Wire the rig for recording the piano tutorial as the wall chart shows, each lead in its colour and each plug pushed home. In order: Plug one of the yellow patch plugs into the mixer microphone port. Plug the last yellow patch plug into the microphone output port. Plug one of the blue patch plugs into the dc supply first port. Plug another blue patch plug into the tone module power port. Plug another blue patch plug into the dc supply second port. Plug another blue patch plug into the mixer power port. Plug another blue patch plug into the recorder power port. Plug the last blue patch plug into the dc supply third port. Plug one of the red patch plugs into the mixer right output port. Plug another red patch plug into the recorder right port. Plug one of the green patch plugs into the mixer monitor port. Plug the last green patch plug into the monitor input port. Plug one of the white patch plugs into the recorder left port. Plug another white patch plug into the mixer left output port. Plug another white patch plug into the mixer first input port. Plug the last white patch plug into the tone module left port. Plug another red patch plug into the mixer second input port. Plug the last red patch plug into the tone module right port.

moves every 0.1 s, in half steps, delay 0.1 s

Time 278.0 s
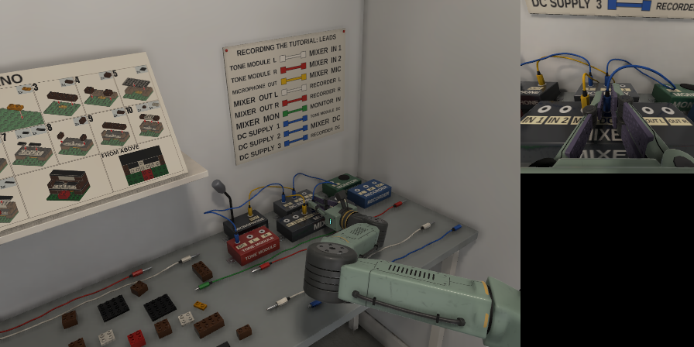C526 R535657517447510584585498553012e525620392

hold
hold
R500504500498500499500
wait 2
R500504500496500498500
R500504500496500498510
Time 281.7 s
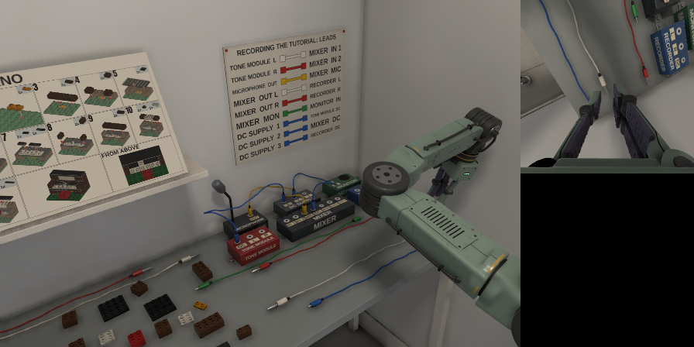C526 R624644493484596523482474595020e560598428

R559546494481460462500e510552517
R545550495485468468500
R529550497490478478500
R518548499494488489500
R509538499498496495500
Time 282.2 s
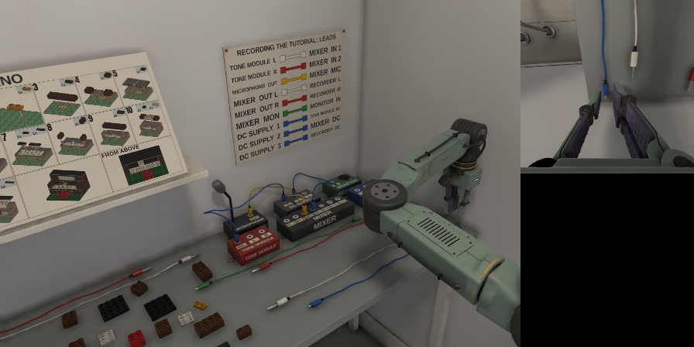C526 R636656492507600507450497587020e562611432

R501524498
R498512499
hold
hold
R500500500
hold
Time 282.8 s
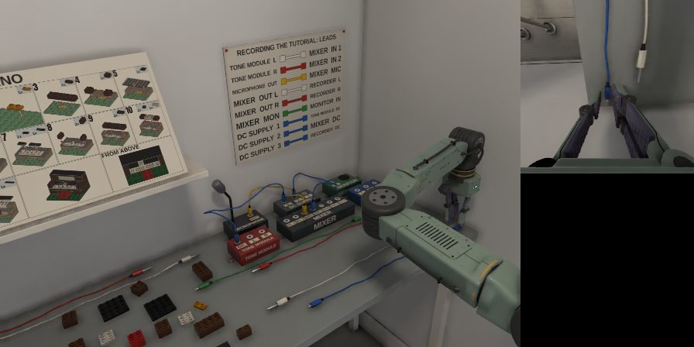C526 R637661492508599507450498586020e562615432

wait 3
R500506500
R500514500
R497526501502500501500
R497534501
R500534500
R500530500502500501500e498506499
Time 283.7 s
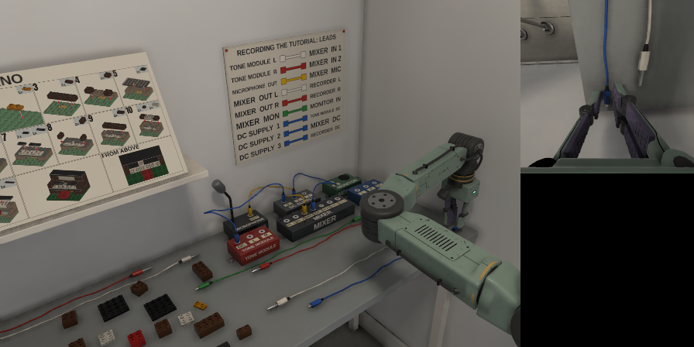C526 R636665492508599507450497586020e561618432

R500520500
R500510500500498500487
hold
R500502500500500500500
hold
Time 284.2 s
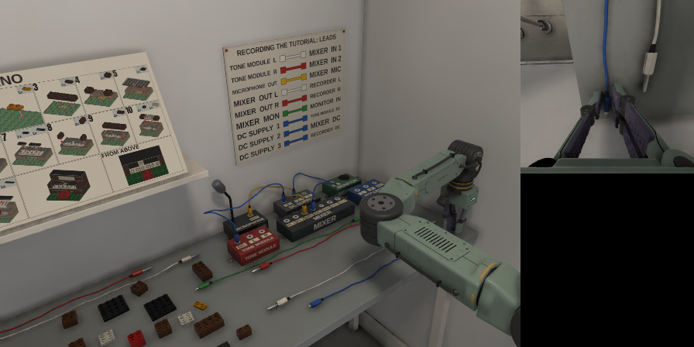C526 R636670493507599508449497586014e561619432

hold
hold
hold
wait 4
R500496500
R500486500
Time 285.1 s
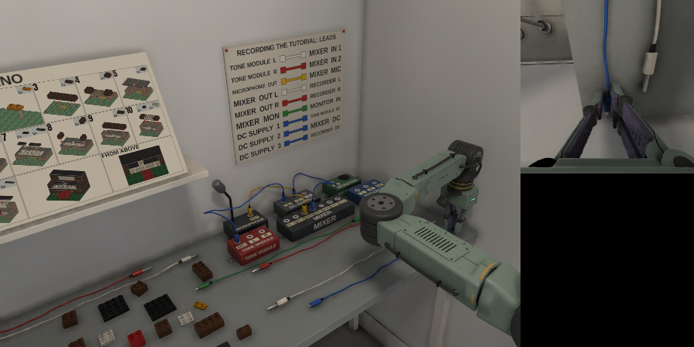C526 R636670492507599508449497586012e561619432

R500464500
R500442500
R496416505503502503500
R491402511503504508500e513442501
R479396524509510515500e519428501
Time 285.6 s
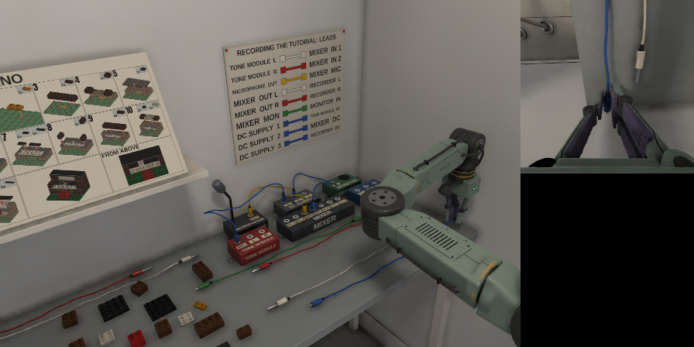C526 R636659493507599509450496586012e562614432

R470404535516514520500e517428496
R457406549523520527500e516428492
R447408560526522535500
R442404567529526538500
R443408567529526538500
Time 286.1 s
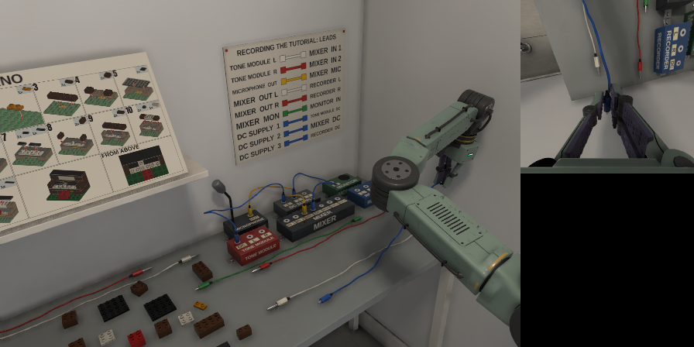C526 R627632503489596524466473590012e567595431

R444406572531526539500e512442481
R448406571531526539500e510450482
R451404575531526539500e508476492
R453408576529526538500e504498502
R456416575528524538500e502518510
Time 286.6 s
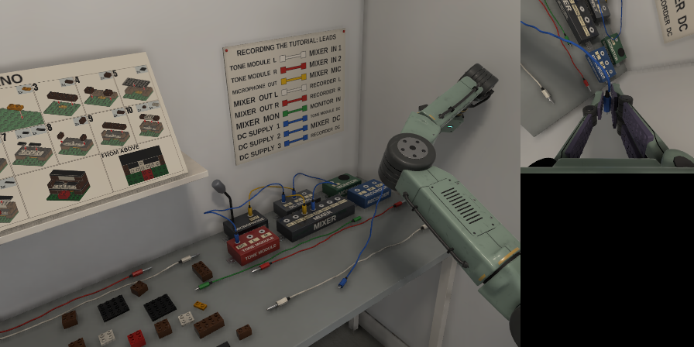C526 R613607522468578553501444583012e570583428

R458422574526524537500e502518510
R454430583520522539500e511516511
R447444589514520543500e521516517
R450478587508518549500e522516516
R454514583503516554500e521518517
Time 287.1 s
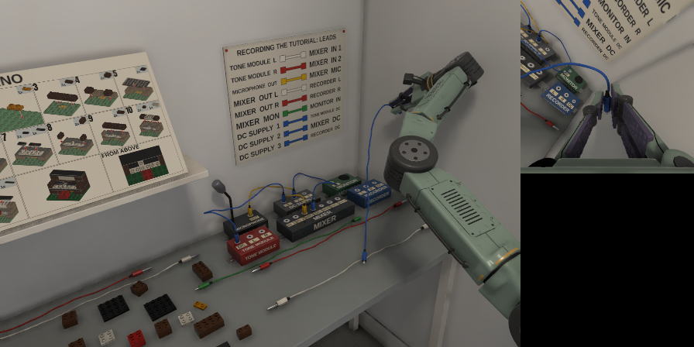C526 R601588542458555573538437568012e574586431

R467554564501514555500e503528512
R479588545499514554500e487540510
R490612524498514551500e476548510
R498622510497512549500e476546505
R504624500496510546500e484544506
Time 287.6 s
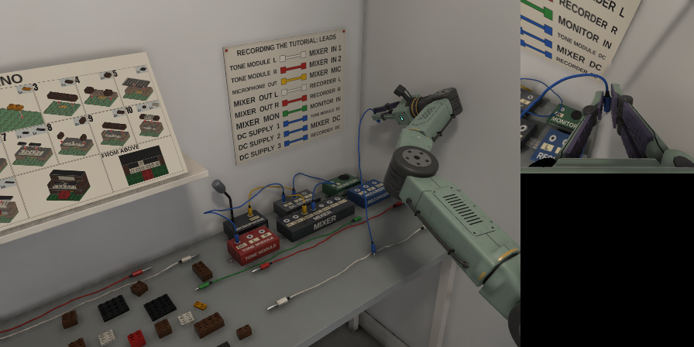C526 R593603557447531579571464561012e575594435

R508626497495510543500e491544507
R508620497497510538500
R506614496498508532500
R507602494498504521500
R504584495497502512500
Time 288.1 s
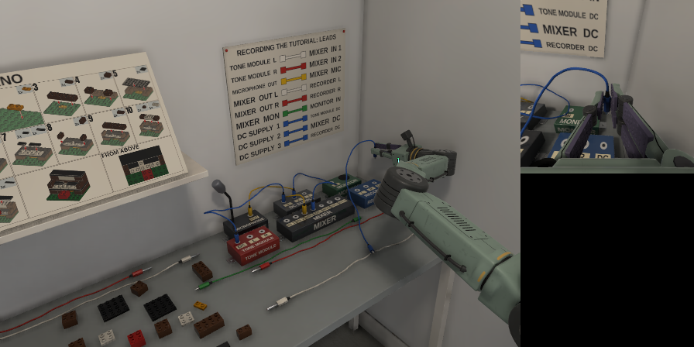C526 R594634557446513583583495555012e572607437

R502568496
R499550497e505524504
R501532498500500500500e504512502
R500516500e504504502
R500508500
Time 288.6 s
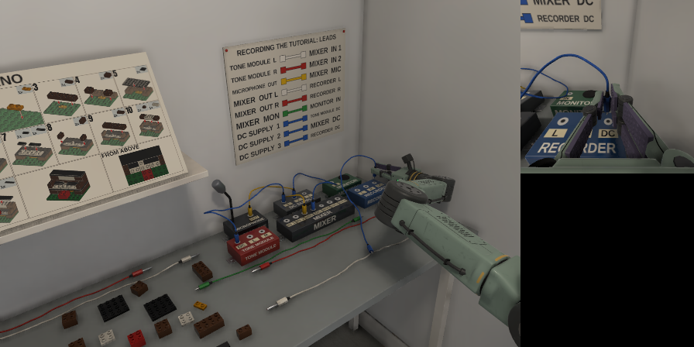C526 R595651556446511584584500554012e574615438

hold
hold
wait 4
R502502501502500501500
R502506501
R502510501504500500500
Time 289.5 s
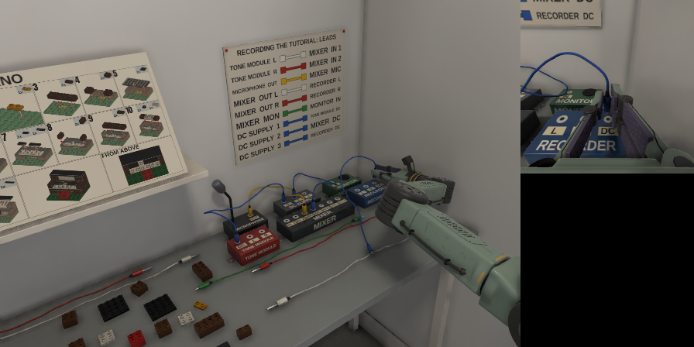C526 R595652556446510584584500554012e574616438

R502512501
R502512501
R500510500
R500510500
R500512500
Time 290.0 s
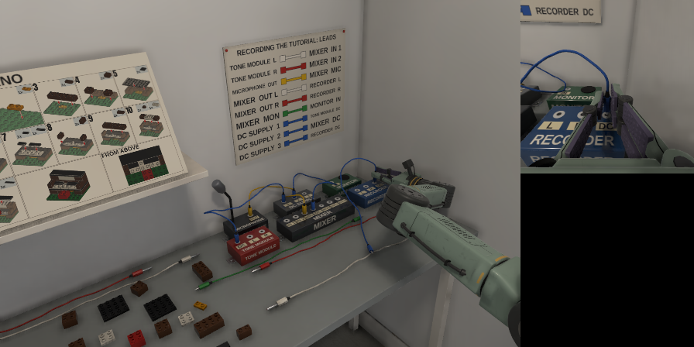C526 R596655556446509584584499554012e575618439

R500514500
R500516500496502498500
R500518500
R499520502495500496500
R499524502
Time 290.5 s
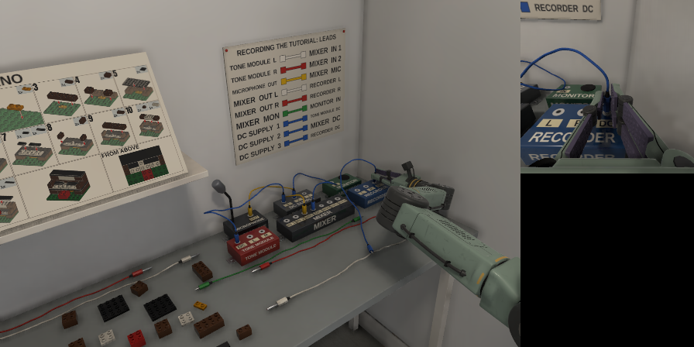C526 R596656556447509584584499554012e575619439

R501528503493500497500
R501530503
R500524500
hold
hold
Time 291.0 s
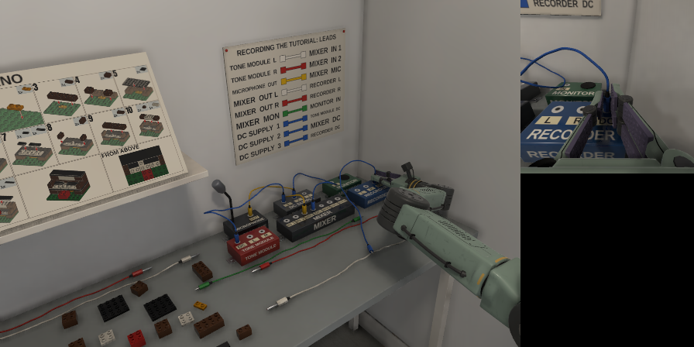C526 R595657556446510584584499554012e575620439

hold
R502512501496500498500
R502500501500500500510
R502496501500500500508
hold
hold
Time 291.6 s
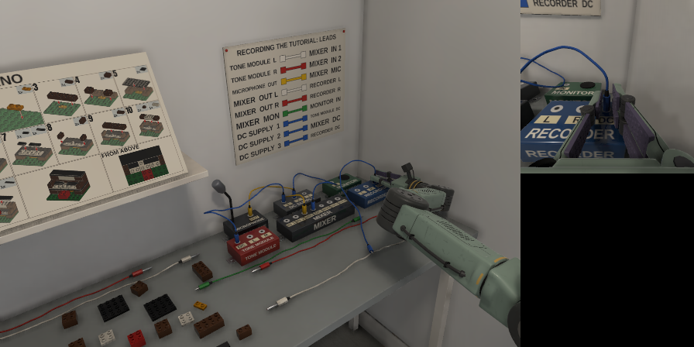C526 R596658556446509584584499554020e575620439

hold
R502498494
R507492488
R514484478
R520474469
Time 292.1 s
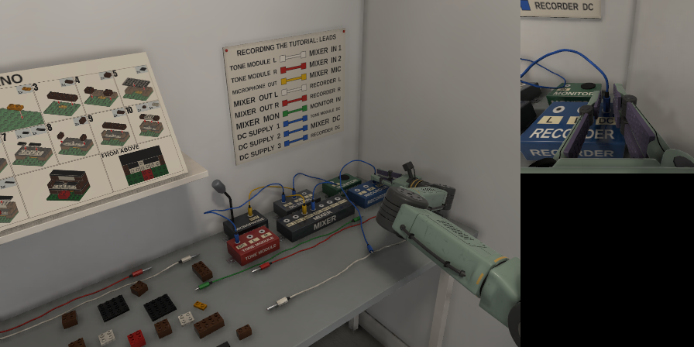C526 R596656555446510584584499554020e574619439

R528454460e488462493
R531432452e487448490
R526418448496500498500e482440486
R516420446491502496500e471440477
R498426438477506493500e450430459
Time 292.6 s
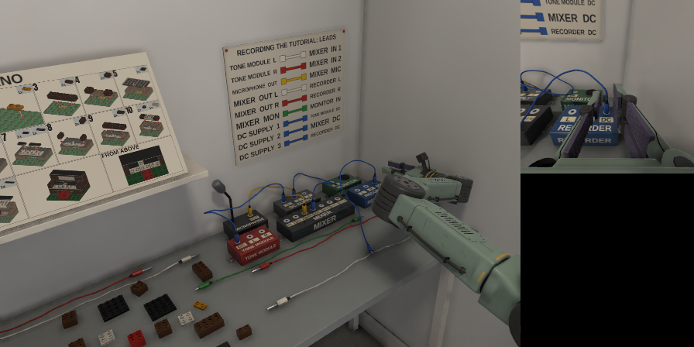C526 R603643544447511584584499554020e570609436

R481442427462510488500e432426441
R460462416447514482500
R446482408437518480500e405462412
R441498408435520479500e410498419
R443510409433520478500
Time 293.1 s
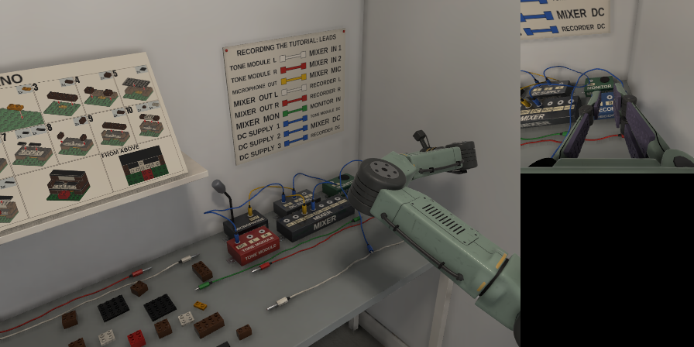C526 R596630524459547578590507543020e551593419

R445522409434520477500
R442530406432520476500
R440540405429520477500
R445548409429520477500e477522477
R450556414431520478500e488514488
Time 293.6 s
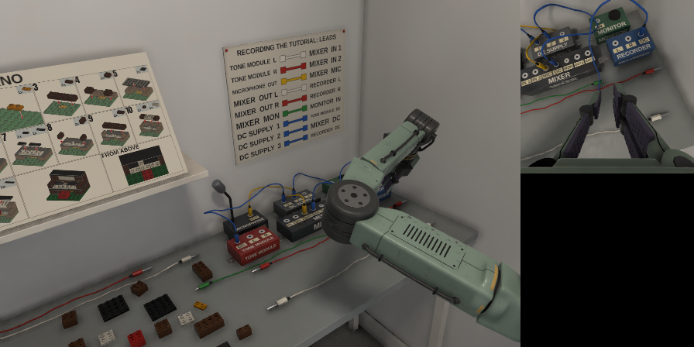C526 R581636499484590541598508521020e536596404

R454560420436518477500e494518500
R459564433443516480500
R465570444452514484500
R479564463467510490500
R489554480481504494500
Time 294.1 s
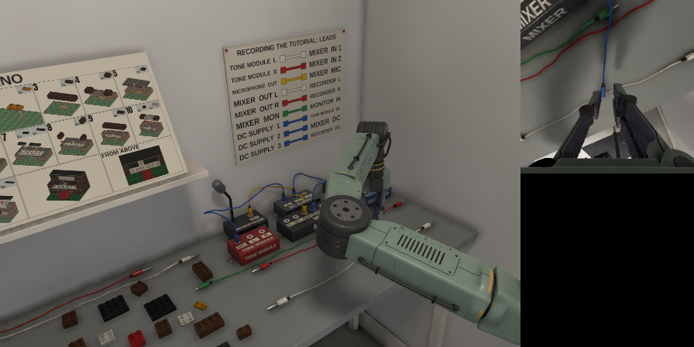C526 R569651480504599491600496503020e533604403

R495540491492502499500
R496528498e498510499
R500514500
hold
hold
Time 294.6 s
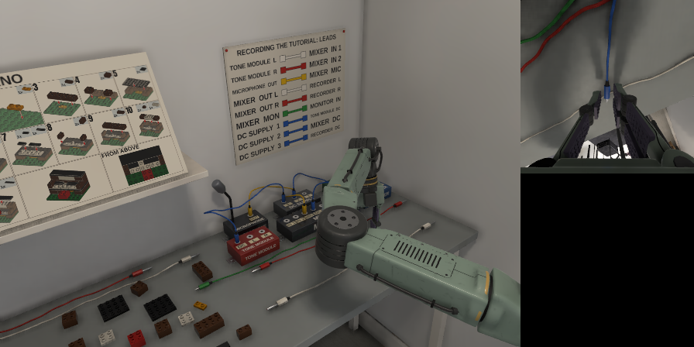C526 R568661477506598482600494502020e533609404

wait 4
R500510500496500498500
R501522498491502496500
R501534498485504494500
R501538498483504493500
R501530498488502497500e511510515
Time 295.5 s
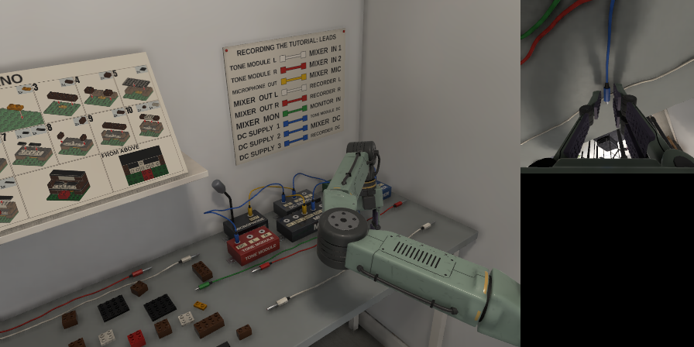C526 R568665477508597477600492501020e534612406

R501516498494500500487
R501504498
R500502500
hold
hold
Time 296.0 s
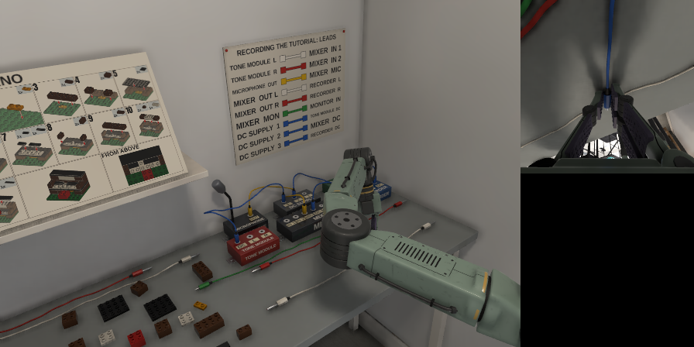C526 R568669477510595470600490500013e536614408

hold
hold
hold
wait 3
R500498500
R500490500
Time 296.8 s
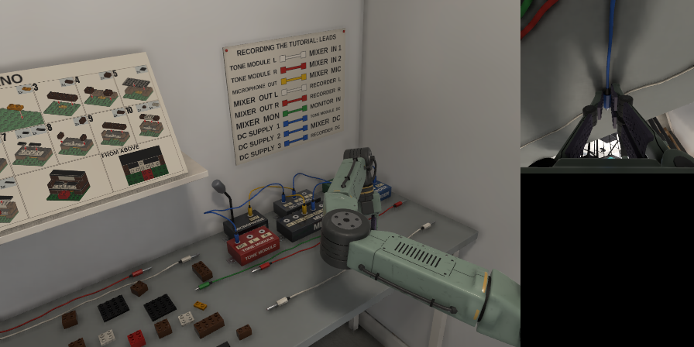C526 R568669477510595471600490500012e536614408

R500470500
R500448500e503460497
R498428504502500501500e508436497
R495416511507498503500e509436495
R487414527518494508500e505444487
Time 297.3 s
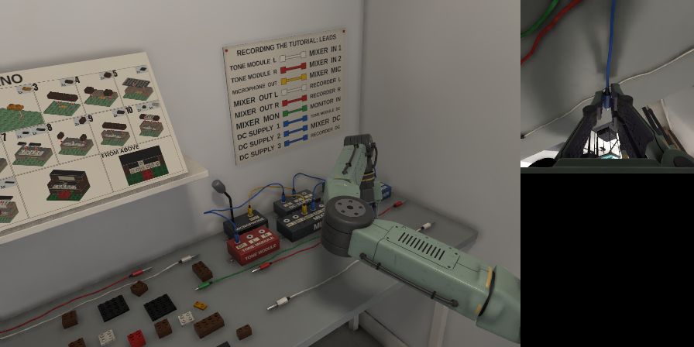C526 R568657477509596472600491500012e536606408

R475420544530490511500e501450481
R465434561543484516500e496458474
R461452572551482519500e488478471
R454462583557480524500
R451468590561478526500
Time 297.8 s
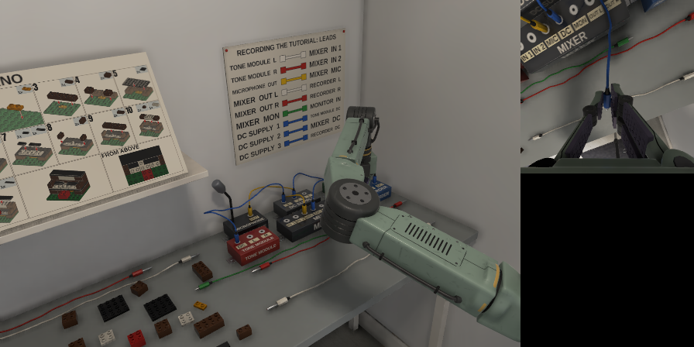C526 R560640492498600506599502512012e536594403

R450472592563480526500
R453480586560482523500e487500479
R453486586560480523500e489504485
R451492586560480523500e493514497
R450498592562480524500e496528509
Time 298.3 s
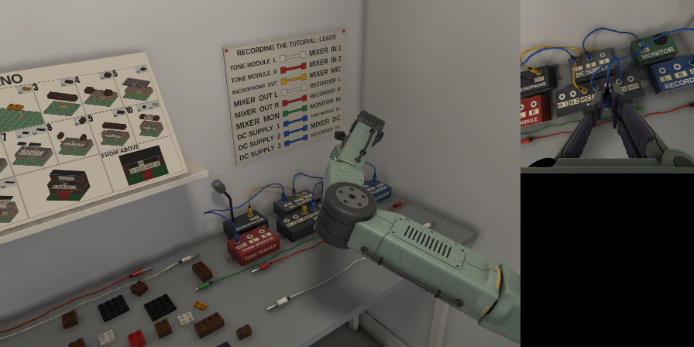C526 R547634515471580552593511535012e534594399

R450504592563480525500
R452512588561480526500
R454518583559480525500
R463532573552484522500
R471546559544488519500
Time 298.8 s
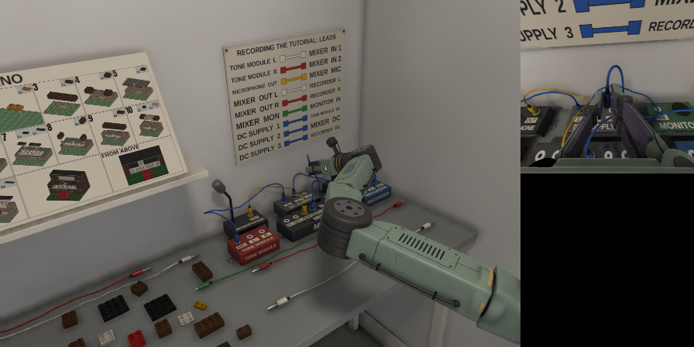C526 R534635538446537576583506556012e535605405

R484556537531492513500
R494562519518496508500
R500558506507498503500
R502548501
R501532498
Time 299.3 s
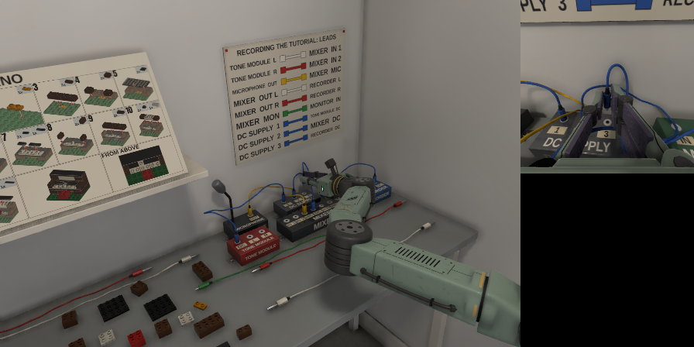C526 R531649545440518578579501561012e538622413

R501518498
hold
hold
R500500500
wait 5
R500502500
R500508500503500499500
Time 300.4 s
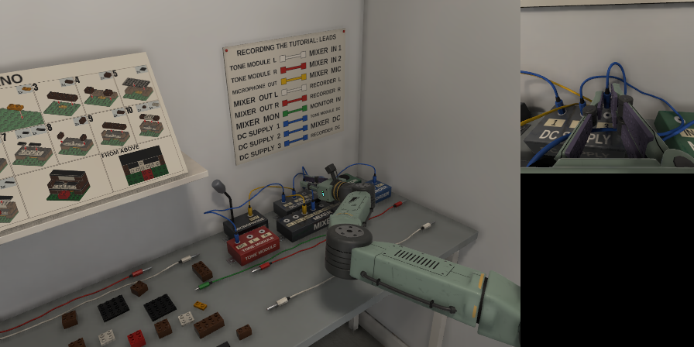C526 R531653545440518578579501561012e539625413

R500512500
R500512500503500499500
R500510500
R500512500e503502503
R500512500e503502503
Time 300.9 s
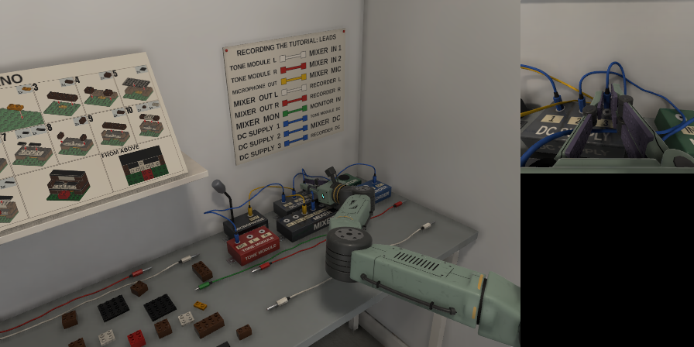C526 R531655545440517578579499561012e539627413

R500512500e501498503
R500514500497500497500e501502503
R500516500495500496500
R500516500493500495500
R500522500
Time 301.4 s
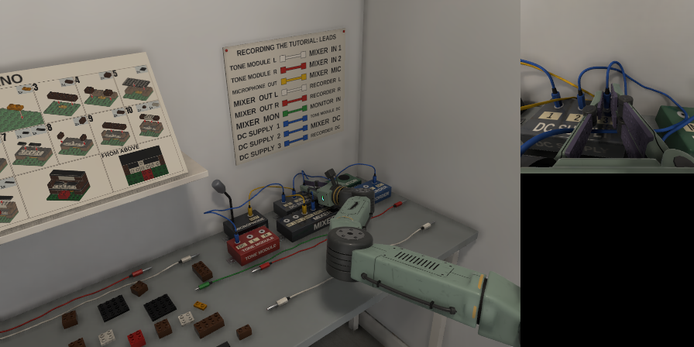C526 R531657545440518578579499561012e539627413

R500524500493500495500
R500528500493500495500
R500530500492500494500
R500528500
R499504502500500500500
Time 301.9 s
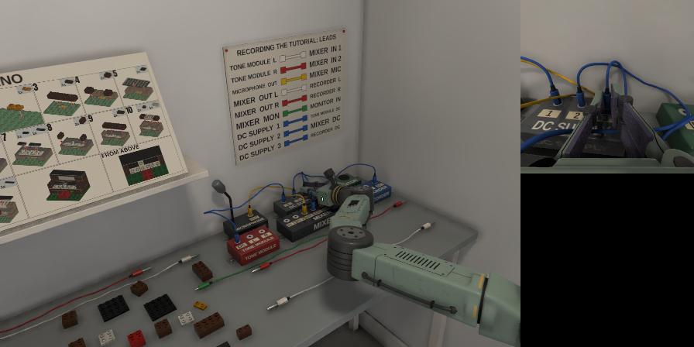C526 R531658545441522578579499561012e539627413

R500504500
hold
hold
hold
hold
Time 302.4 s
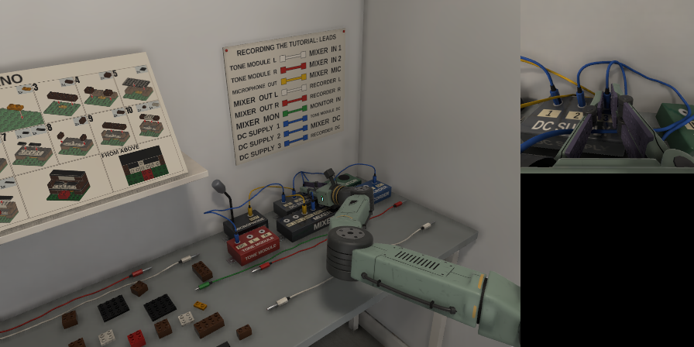C526 R531658545441521578579499561012e539627413

R501504498498500499500
hold
R501504498500500500510
R501504498500500500508
R501504498498500499500
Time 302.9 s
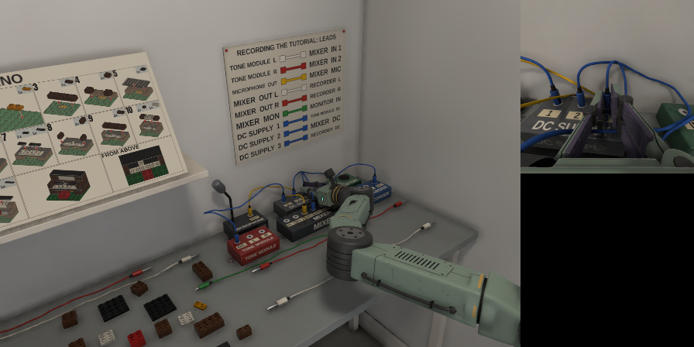C526 R531658545441521578579499561013e539627413

hold
R503504499
R507502494
R512498488
R517488479
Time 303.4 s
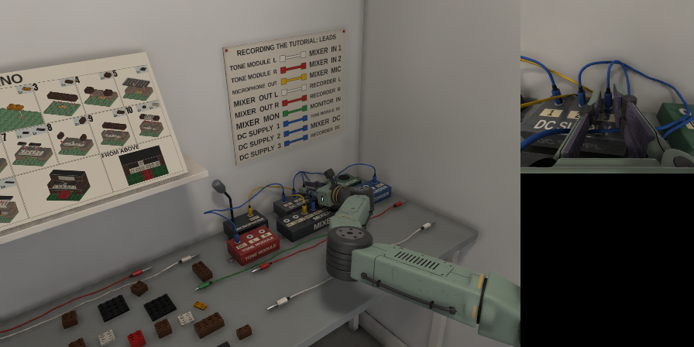C526 R531658544440521577579499561020e539626413

R523472471
R531450463
R535432458
R542414457497498497500
R549410460495496491500
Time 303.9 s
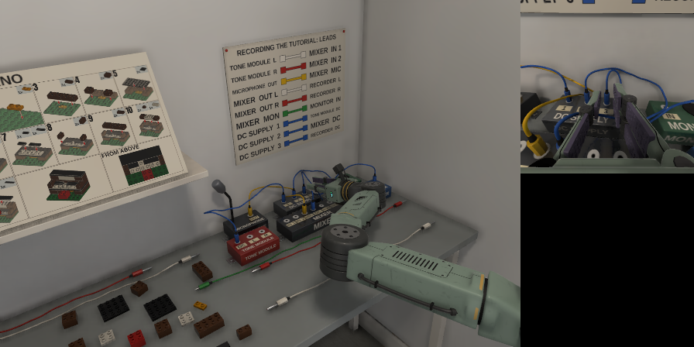C526 R538649536441522578579499561020e535621408

R565424473491494481500e511442509
R580442486486492472500e527450529
R592464498480490465500e543468548
R599484503476488459500
R600502505476484455500
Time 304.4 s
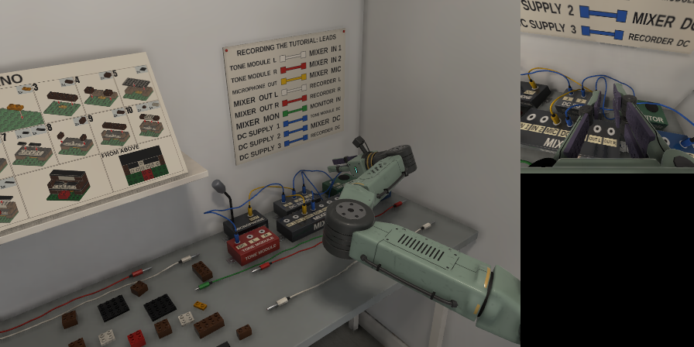C526 R556631530443541571575491566020e539609412

R602510506477480451500
R587520504481472453500
R575524503485462453500
R560526501487454453500
R554528501489450454500
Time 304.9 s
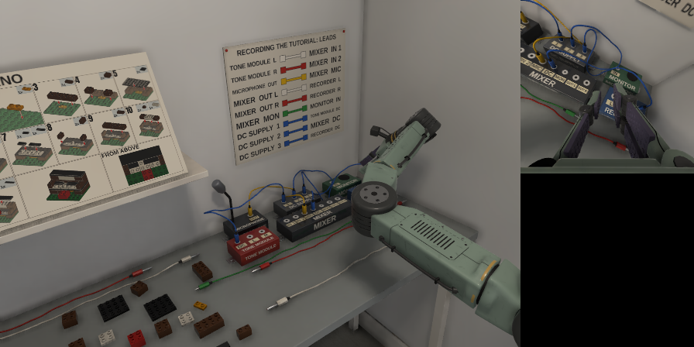C526 R580634531455575549551477583020e557610429

R548528500490450457500
R546528500489452459500
R546532500490450457500
R546536500491450455500e545508521
R545536502491448455500
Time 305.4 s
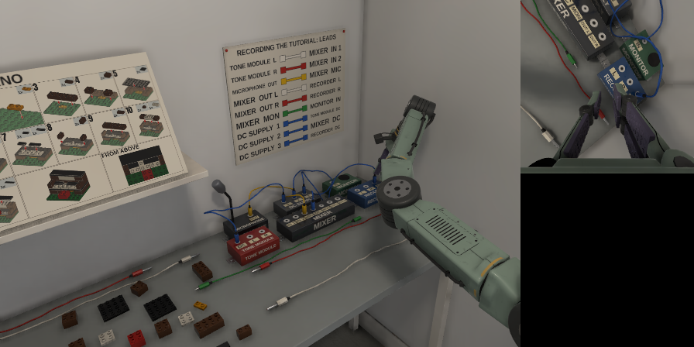C526 R593642531473594523498476597020e574613438

R545536502490450457500
R540544502490458461500
R532550502492464468500
R519548501495478481500
R511546500498488488500
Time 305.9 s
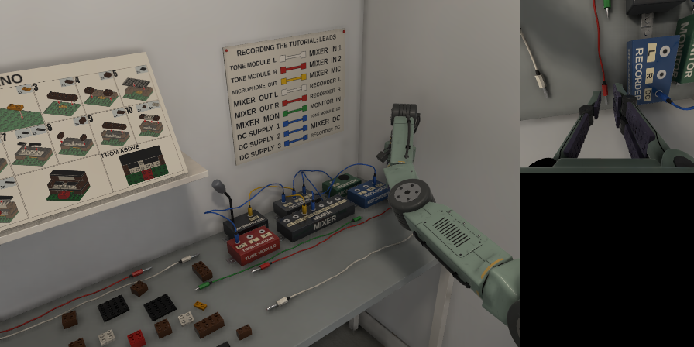C526 R604653531503600508453494588020e582618441

R503538499
R500524500
R500512500
hold
hold
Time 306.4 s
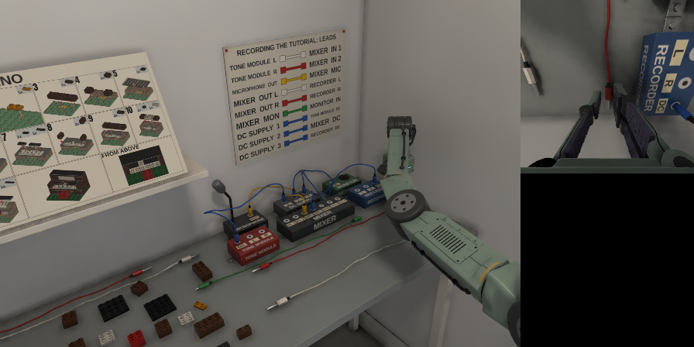C526 R605661531508599508448497585020e581624441

hold
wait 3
R499512502
R497524503502500501500
R497536503
R497538501
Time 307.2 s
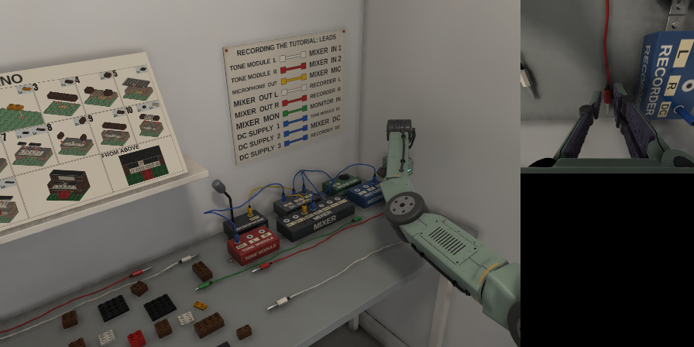C526 R605665531507599508448497585020e581625441

R499530502
R500516500500500500487
R500506500
hold
hold
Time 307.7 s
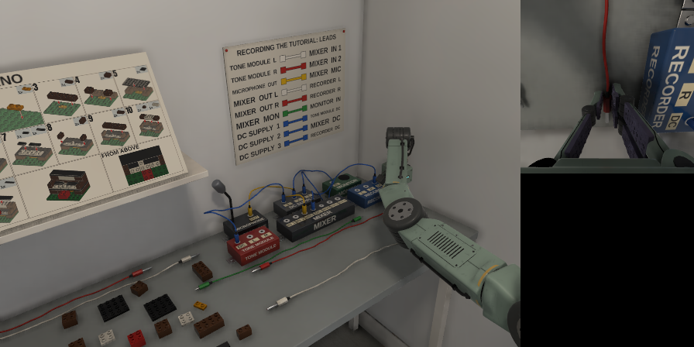C526 R605670531507599508448497585014e580629440

hold
hold
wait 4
R500500500
R500496500
R500486500
